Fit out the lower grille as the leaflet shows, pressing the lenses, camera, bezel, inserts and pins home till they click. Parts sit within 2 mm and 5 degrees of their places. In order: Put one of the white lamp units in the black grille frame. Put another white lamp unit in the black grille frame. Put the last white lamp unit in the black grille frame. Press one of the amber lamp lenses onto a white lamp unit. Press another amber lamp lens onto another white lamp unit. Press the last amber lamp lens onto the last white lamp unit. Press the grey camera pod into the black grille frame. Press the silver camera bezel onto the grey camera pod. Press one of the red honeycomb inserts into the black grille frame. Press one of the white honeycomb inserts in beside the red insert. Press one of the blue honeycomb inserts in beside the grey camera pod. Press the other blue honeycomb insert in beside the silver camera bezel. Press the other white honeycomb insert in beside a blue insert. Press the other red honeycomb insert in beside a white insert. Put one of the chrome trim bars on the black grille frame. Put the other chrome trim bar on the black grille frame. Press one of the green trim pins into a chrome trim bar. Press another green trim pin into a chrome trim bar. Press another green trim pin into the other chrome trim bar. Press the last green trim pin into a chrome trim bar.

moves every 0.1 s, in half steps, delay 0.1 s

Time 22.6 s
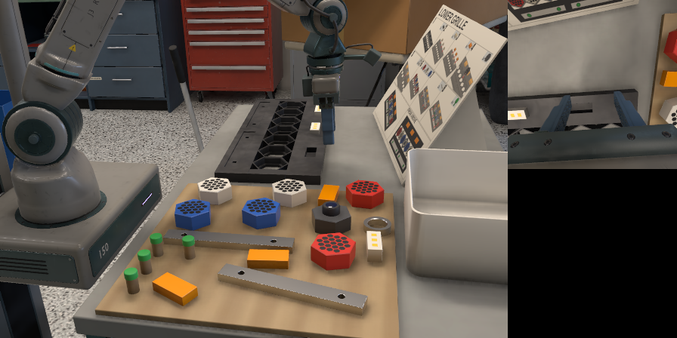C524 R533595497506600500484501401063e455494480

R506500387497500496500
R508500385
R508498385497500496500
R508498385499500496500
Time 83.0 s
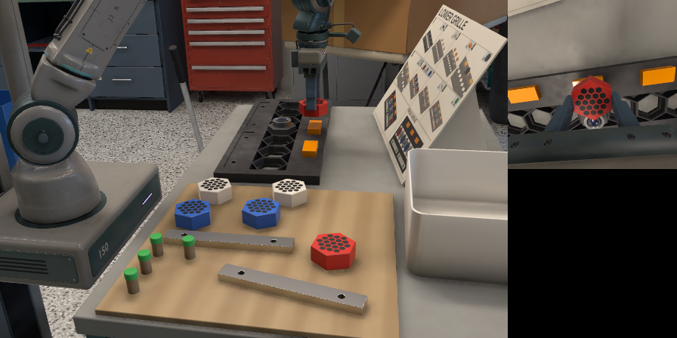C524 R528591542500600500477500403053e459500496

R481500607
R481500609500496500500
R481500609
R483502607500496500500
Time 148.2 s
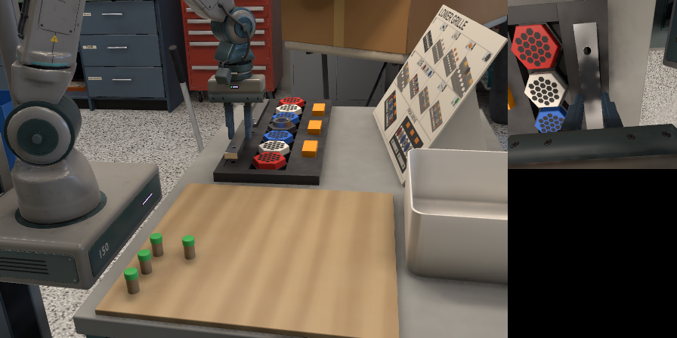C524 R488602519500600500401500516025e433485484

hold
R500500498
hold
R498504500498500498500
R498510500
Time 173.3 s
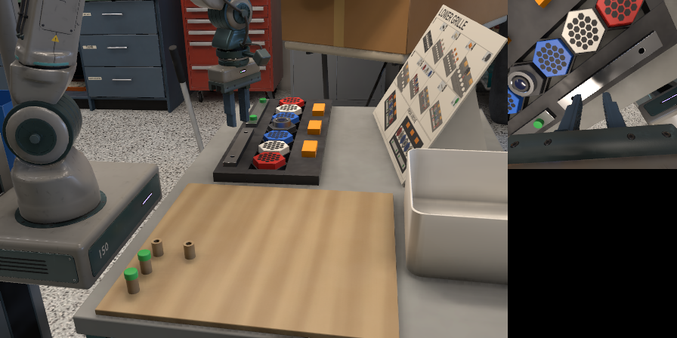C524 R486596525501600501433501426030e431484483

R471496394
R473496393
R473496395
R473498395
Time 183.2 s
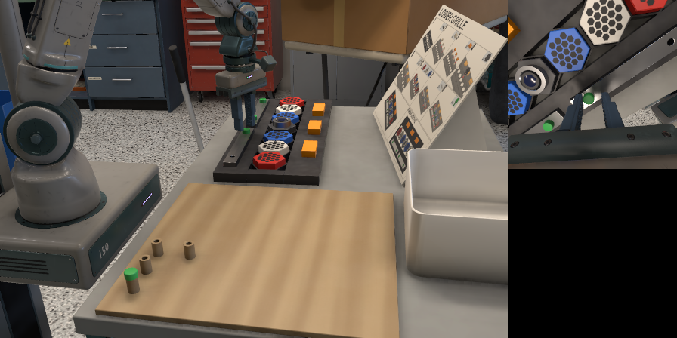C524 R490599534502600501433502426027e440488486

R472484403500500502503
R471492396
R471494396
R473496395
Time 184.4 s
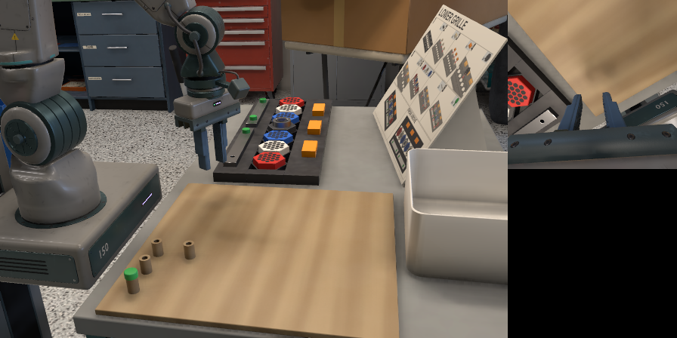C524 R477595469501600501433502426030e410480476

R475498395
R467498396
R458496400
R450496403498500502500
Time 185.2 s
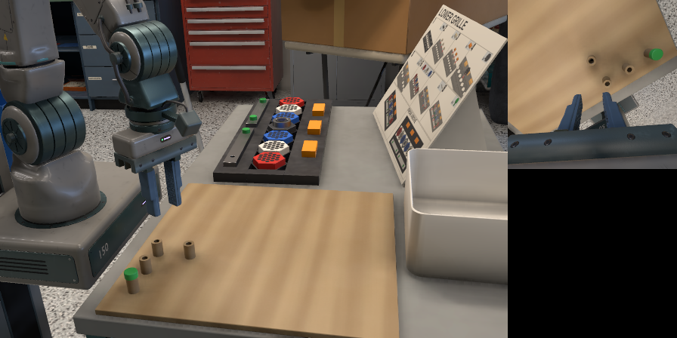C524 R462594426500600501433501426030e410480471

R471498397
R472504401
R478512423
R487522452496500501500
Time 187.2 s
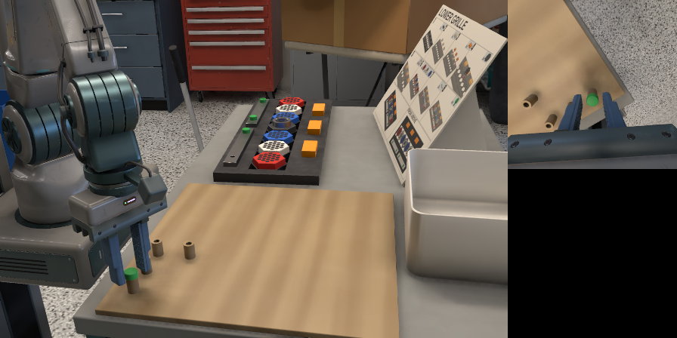C524 R455603400500600500433500426030e422484455

R500502500
hold
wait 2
R500478500
R503454504
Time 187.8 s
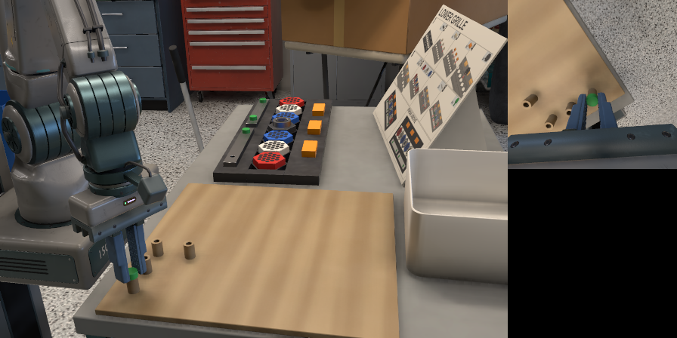C524 R455603401500600500433500426016e422484455

R510448531
R517460562
R526478589
R531490602
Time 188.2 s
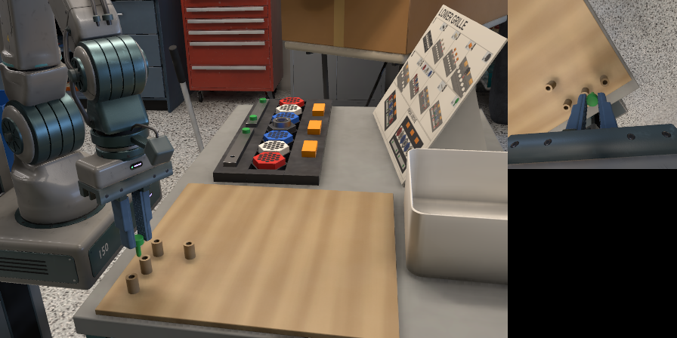C524 R458593409500600500433500426016e416482463

R534496608
R536496609
R542498606502500500500
R547500603
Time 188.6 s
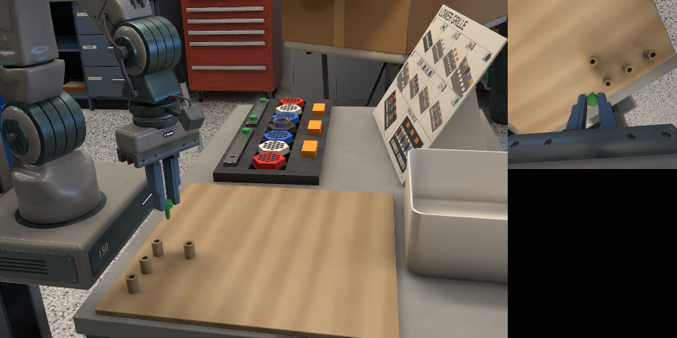C524 R465592432500600499433499426016e409480472

R551498605
R548498607
R538498609
R530498610
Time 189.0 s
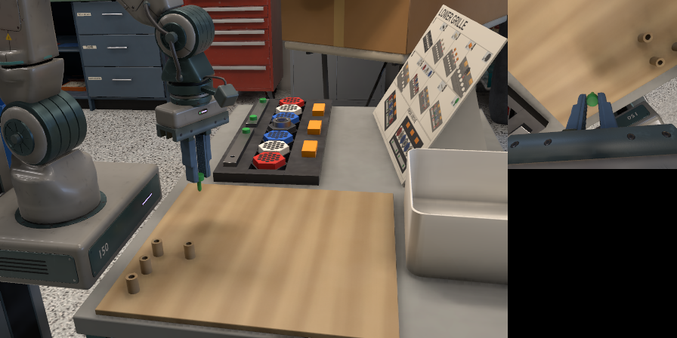C524 R474592454500600499433499426016e408480475

R520498612
R514498613
R518498613
R526498611
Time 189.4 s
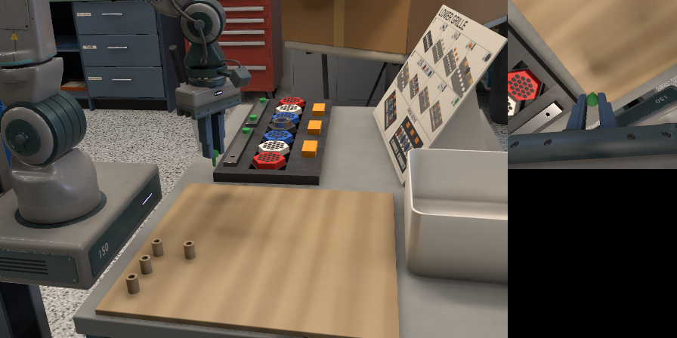C524 R478592478500600499433499426016e408480477

R531502606
R528508599
R521520569
R513526538
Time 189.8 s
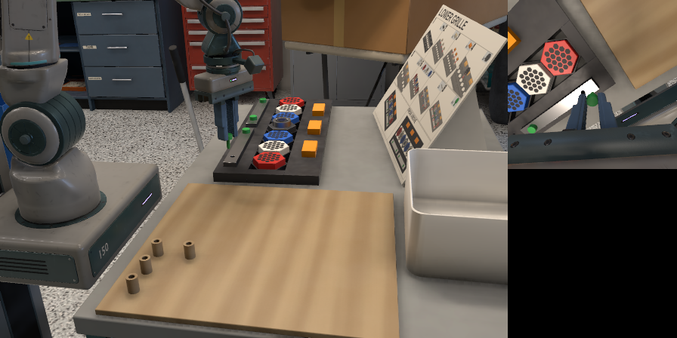C524 R484593499500600499433499426016e416481478

R505518515
hold
R500500498
hold
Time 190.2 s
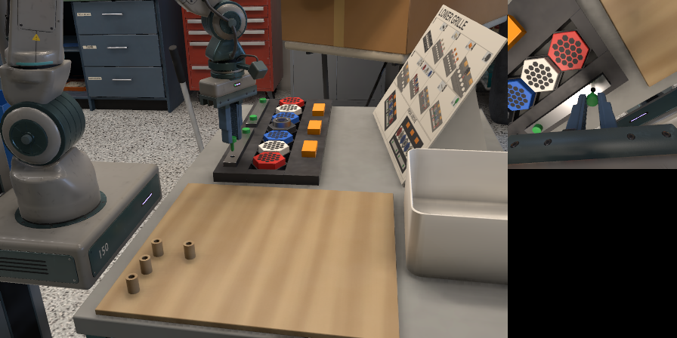C524 R485596503500600500433500426016e421482478

hold
hold
R500506498
R498512498502500498500
R498518498
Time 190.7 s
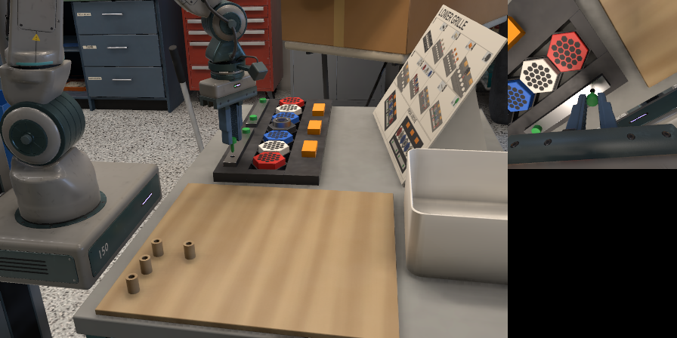C524 R485597502500600500433500426016e422482478

R500520500500500498500
R502522500
R500522500
R500524500
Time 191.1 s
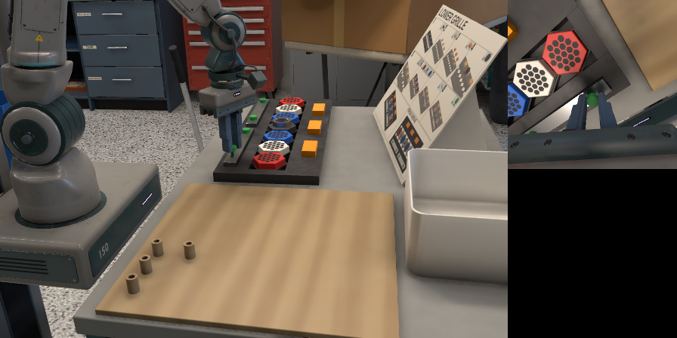C524 R484601502501600500433501426016e424482478

R500526500
R500524500
R500524500e523506492
R500520500
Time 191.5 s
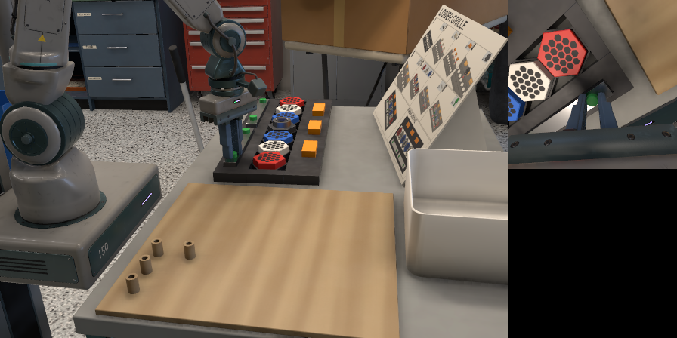C524 R484604502501600500433501426016e427483478

R500518500
R500508500
R500498500
R500496500
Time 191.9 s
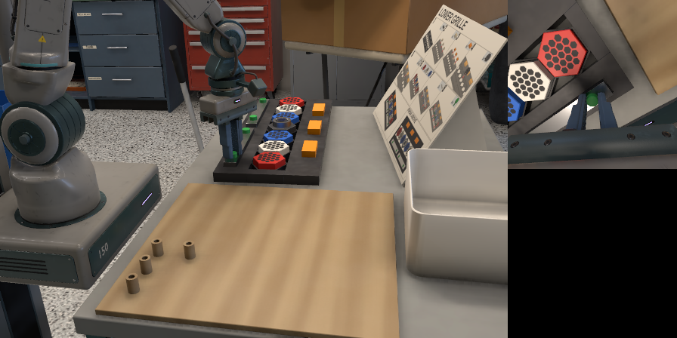C524 R484604502501600500433501426016e427483477

hold
hold
R500496500500500500511
hold
hold
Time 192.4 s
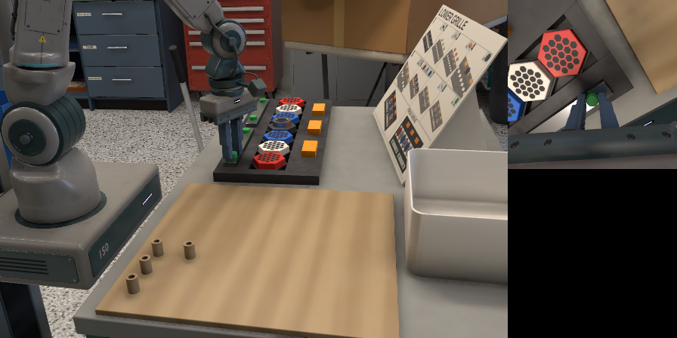C524 R485604502501600500433501426027e427483477

hold
R500486500
R500462500
R500434500
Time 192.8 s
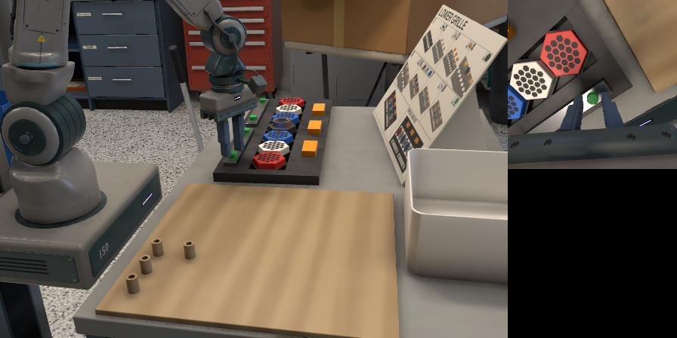C524 R485601502501600500433501426027e426482477

R500412500
R500402500500500500540
R500402500500500500540
R500414500500500500540
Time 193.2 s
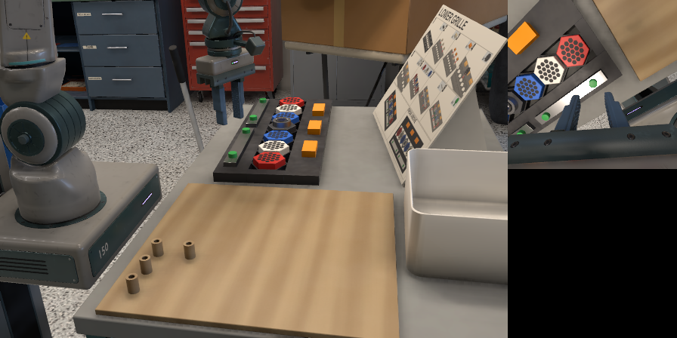C524 R484583502502600500433501426051e413480479

R500436500500500500540
R500462500500500502534
R502484498
hold
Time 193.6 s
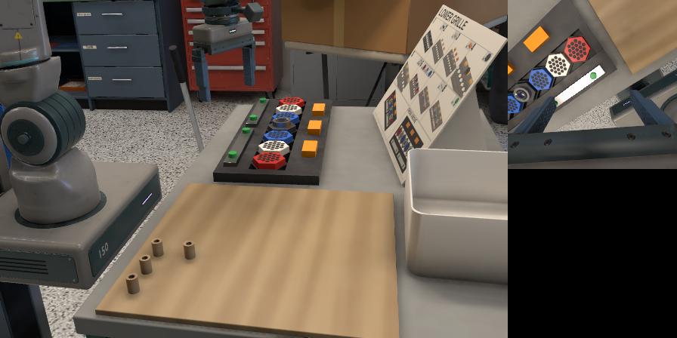C524 R484571502501600500433501426110e405480480

R500500500
hold
hold
hold
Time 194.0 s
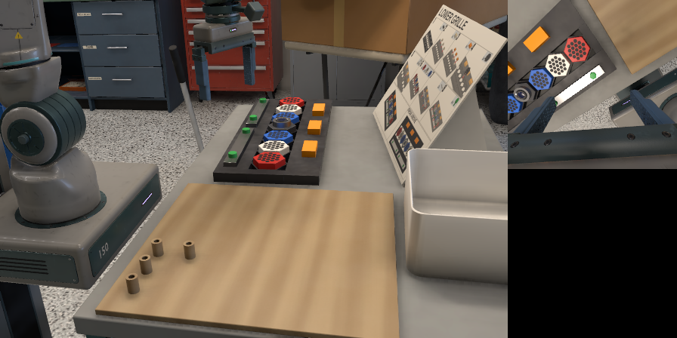C524 R484571502501600500433501426110e405480480

hold
hold
hold
hold
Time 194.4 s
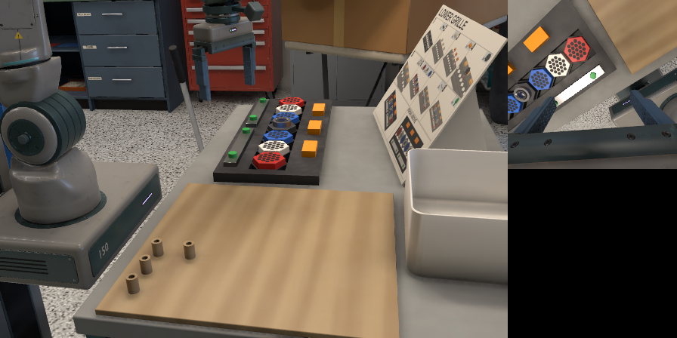C524 R484571502501600500433501426110e405480480

done
